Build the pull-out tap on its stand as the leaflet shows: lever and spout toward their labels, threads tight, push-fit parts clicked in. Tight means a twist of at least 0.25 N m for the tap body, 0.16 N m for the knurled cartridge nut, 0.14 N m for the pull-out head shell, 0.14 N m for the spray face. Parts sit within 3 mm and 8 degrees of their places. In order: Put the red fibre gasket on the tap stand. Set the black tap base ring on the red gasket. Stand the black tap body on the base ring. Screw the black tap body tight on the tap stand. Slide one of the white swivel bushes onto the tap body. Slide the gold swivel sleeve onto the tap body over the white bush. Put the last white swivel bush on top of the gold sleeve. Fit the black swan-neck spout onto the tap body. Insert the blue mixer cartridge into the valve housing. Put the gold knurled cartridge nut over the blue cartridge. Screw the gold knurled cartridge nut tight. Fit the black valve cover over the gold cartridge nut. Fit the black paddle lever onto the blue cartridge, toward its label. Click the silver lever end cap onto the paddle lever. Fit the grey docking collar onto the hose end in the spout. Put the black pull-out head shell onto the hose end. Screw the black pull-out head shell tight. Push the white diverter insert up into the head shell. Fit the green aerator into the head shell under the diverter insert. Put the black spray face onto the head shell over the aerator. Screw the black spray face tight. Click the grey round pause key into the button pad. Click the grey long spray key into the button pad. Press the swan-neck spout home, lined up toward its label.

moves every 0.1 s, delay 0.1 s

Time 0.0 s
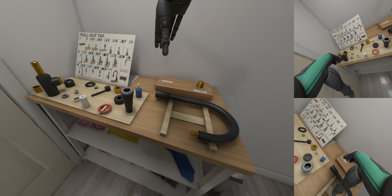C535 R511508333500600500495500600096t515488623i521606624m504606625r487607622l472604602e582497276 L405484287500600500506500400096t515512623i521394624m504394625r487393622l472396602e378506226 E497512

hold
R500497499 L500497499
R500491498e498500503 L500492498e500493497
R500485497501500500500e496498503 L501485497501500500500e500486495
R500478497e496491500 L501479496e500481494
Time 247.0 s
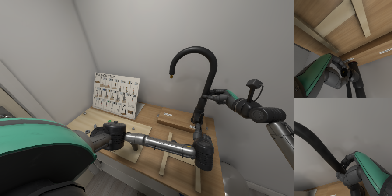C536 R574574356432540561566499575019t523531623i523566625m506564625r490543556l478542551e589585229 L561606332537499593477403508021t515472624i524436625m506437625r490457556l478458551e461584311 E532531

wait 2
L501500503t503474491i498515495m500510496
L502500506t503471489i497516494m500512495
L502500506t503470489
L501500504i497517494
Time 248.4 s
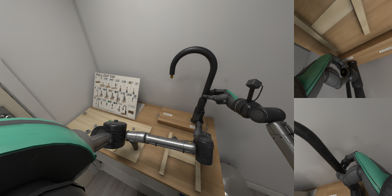C536 R574574357432541561566499575019t523532623i523566626m506564625r490543556l478542551e589585230 L563605335537501593477403510020t515471624i525435625m506436625r490457556l478458551e462583312 E532531

hold
L504494516
hold
hold
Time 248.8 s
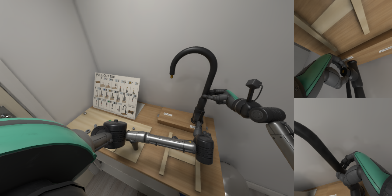C536 R574574357432541561566499575019t523532623i523566626m506565625r490543556l478542551e589585230 L563605336537501593478403510020t516470623i525434626m506435625r490457556l478458551e463583312 E532531

L503496512
L501498508
L500500505
L499501501
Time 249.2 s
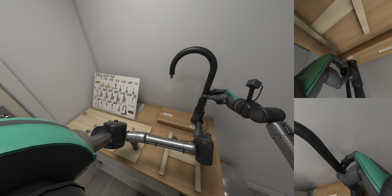C536 R574574356432541561566499575019t523531623i523566625m506564625r490543556l478542551e589585229 L563605335537500593477403509020t515470623i525434626m506435626r490457556l478458551e462583312 E532531

L498501499
L498502497
hold
hold
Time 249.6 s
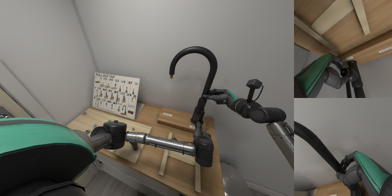C536 R574574356432540561566499575019t523531623i523566625m506564625r490543556l478542551e589586229 L562605335537499593477403508021t515471624i524435626m506436625r490457556l478458551e462584311 E532531

Lt504470488i497515495
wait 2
Lt502484495i499507498m500507497
L497501497t500501500i500501500m500501500
Li500499500m500499500
Lt500501500i500498500m500499500
Lt500501500i500498500m500498500
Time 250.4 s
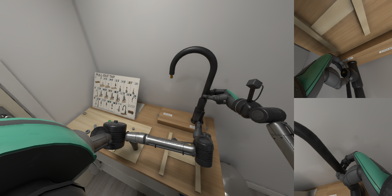C536 R574574356432540561566499575019t523531623i523566625m506564625r490543556l478542551e589586229 L562605334537499593477403508024t514474624i525434626m506435626r490457556l478458551e462584311 E532531

Lt500502500i500497500m500498500
Lt501507500i499493500m500492499r500501502l500501503
Lt501510500i499490500m500489499r500502506
Lt500507500m500492500r500501505l501502506
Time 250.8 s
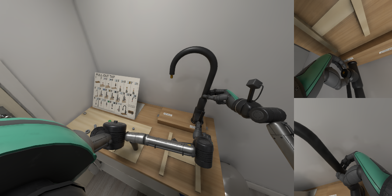C536 R574574356432541561566499575019t523531623i523566625m506564625r490543556l478542551e589585229 L562606334537499593477403508036t515479624i524428626m506428626r490458558l478459553e462584311 E532531

Lt500503500
Lr500500502l500500503
Lr500500502l500500502
Rt505535482m499484493 Ll500500502
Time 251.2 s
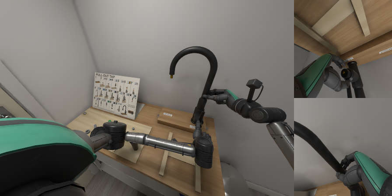C536 R574574356432541561566499575019t523531623i523566625m506564625r490543556l478542551e589585229 L562606334537499593477403508046t515484624i524422626m506423626r490459563l478461559e462584311 E532531

Lr500500502
L498500496
L496500490
L494500485r500501501
L493499484
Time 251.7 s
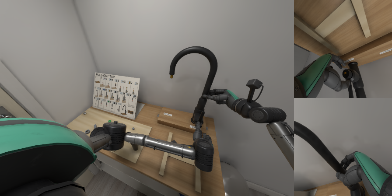C536 R574574356432540561566499575019t523531623i523566625m505564625r490543556l478542551e589585229 L560606330537499593477403508046t515484624i524422626m506423626r490459565l478461559e461585310 E532531

L494499487
hold
L499500499
hold
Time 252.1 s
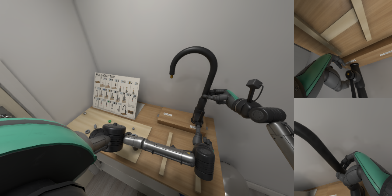C536 R574574356432540561566499575019t523531623i523566625m505564625r490543556l478542551e589585229 L559605327537499593477403508046t515484624i524422626m506423626r490460566l478461559e461585309 E532531

hold
Lt500501500i500499500m500501499
Lt500506501i498492501m499510495
Lt500516501i495482501m499523480
Lt500523499i494477498m500529463
Lt500521498i494482497m501521462
Lm501509475
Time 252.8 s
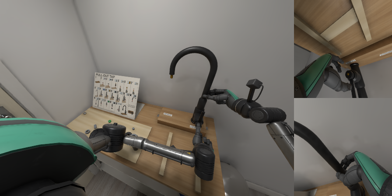C536 R574574356432540561566499575019t523531623i523566625m505564625r490543556l478542551e589585229 L559605327537499593477403508059t515500625i519404626m505448603r490460566l478461559e461585309 E532531

hold
Lm500501494
Lm500500496
hold
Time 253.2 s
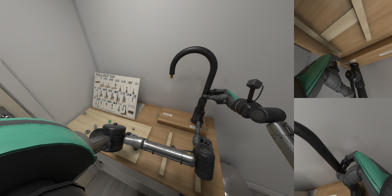C536 R574574356432540561566499575019t523531623i523566625m505564625r490543556l478542551e589585229 L559605327537499593477403508071t515512623i516395624m506457576r490460566l478461559e461585309 E532531

hold
hold
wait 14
L490500502498495496500t500490502i499510502
L479499504496489491500t500485501i499516500
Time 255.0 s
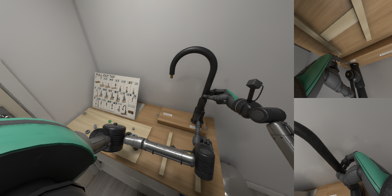C536 R574574356432540561566499575019t523531623i523566625m505564625r490543556l478542551e589586229 L558605327534499594475404509068t515510624i515397625m506457575r490460566l478461559e460586309 E532531

L469498508494484486500t500485498i500515496
L465497512493481483500t500489493i500511490
L459497517492478481500t500490487i501511484
L454496520492475479500t501490486i501511488
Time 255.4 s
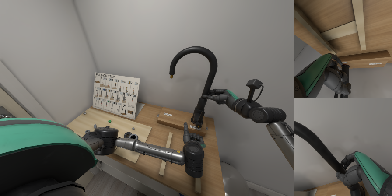C536 R574574356432540561566499575019t523531623i523566625m505564625r490543556l478542551e589585229 L542605332509504599451413508038t515491617i515419614m506457575r490460566l478461559e449588307 E532531

L448496522492472478500t501489489i501510493
L445496523492471477500t500495494i500503498
L444497524492471477500t500498498i500504500
L444497524493471478500t500498500i500501500
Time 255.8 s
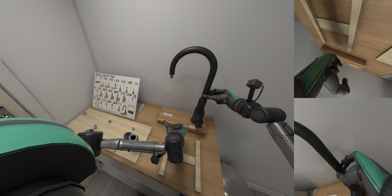C536 R574574356432540561566499575019t523531623i523566625m505564625r490543556l478542551e589585229 L522604340477517596428431495025t516481606i516427607m506457575r490460566l478461559e437589304 E532531

L443497524494471479500t501493499i501507498m500500498r500500499l500500499
L442498524495471479500t500499500i500501500m500500499r500500501l501500500
L442499524496471480500t500498499i500503499r500500501
L442500524497471481500t501500500i499498501m500500501
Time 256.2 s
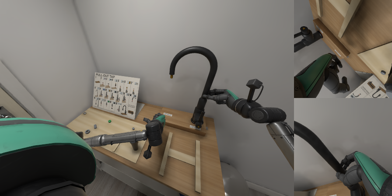C536 R574574356432540561566499575019t523531623i523566625m505564625r490543556l478542551e589585229 L493604350447539575417457463019t516478606i517431607m506457573r490460566l479461559e417583299 E532531

L442500524498471481500t501499500
L442501524498471481500e467475491
L441503525499470482500i500499500
L441504526500470483500
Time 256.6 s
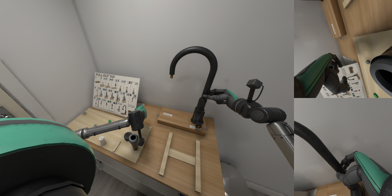C536 R574574356432540561566499575019t523531623i523566625m505564625r490543556l478542551e589585229 L472605358435555552428475436019t517477606i517429608m506457574r490460566l479461559e406575296 E532531

L440504526501470483500
L440505526502469484500
L439506525502469484500
L439508525503469484500
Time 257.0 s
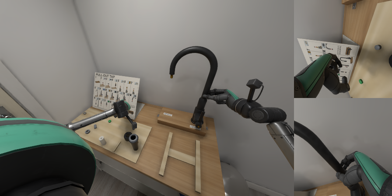C536 R574574356432540561566499575019t523531623i523566625m505564625r490543556l478542551e589585229 L444608368435573520463492408019t517477606i517429608m506457574r490460566l479461559e396569288 E532531

L438508525505469484500
L438509524506469485500
L438509523506469485500
L437510522506470485500
